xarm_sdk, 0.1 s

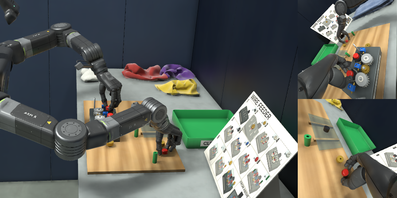R 689 -162 27, 0 0 -100, 80 60 0, 35, tips 15 22 125, 24 72 125, 6 72 125, -10 40 66, -22 39 59. L 498 72 104, 1 0 -100, -73 68 -1, 14, tips 14 -32 124, 24 -60 125, 6 -61 124, -10 -40 60, -21 -40 54. Base. Camera 340 -1445 762, 19 91 -38, 98 -18 8
right.set_servo_cartesian([689.4, -162.3, 27.0, -180.0, -0.1, 127.1])
right.set_gripper_position(310)
right.move_thumb(14.9, 21.8, 124.8)
right.move_index(23.9, 72.1, 125.2)
right.move_middle(6.0, 71.6, 125.2)
right.move_ring(-10.1, 40.3, 65.8)
right.move_little(-21.6, 38.9, 59.3)
left.set_servo_cartesian([498.1, 71.9, 104.4, -179.5, 0.2, -132.9])
left.set_gripper_position(122)
left.move_thumb(14.2, -31.9, 123.9)
left.move_index(24.3, -60.4, 125.0)
left.move_middle(5.6, -61.0, 124.2)
left.move_ring(-10.0, -40.2, 59.9)
left.move_little(-21.2, -39.7, 54.1)
base.move(0.0, 0.0, 0.0)

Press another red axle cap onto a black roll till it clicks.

right.set_servo_cartesian([690.2, -162.3, 26.4, -180.0, -0.1, 127.1])
right.set_gripper_position(316)
right.move_thumb(14.9, 20.9, 123.8)
right.move_index(23.8, 72.1, 125.2)
right.move_middle(6.0, 71.5, 125.2)
right.move_ring(-10.1, 40.2, 65.6)
right.move_little(-20.9, 38.8, 58.5)
left.set_servo_cartesian([498.7, 72.1, 97.4, -179.7, 0.1, -132.9])
left.set_gripper_position(1)
left.move_thumb(18.8, -62.5, 110.8)
left.move_index(21.1, -45.2, 118.8)
left.move_middle(5.3, -47.6, 118.0)
left.move_ring(-10.0, -40.7, 58.2)
left.move_little(-21.0, -40.2, 53.0)
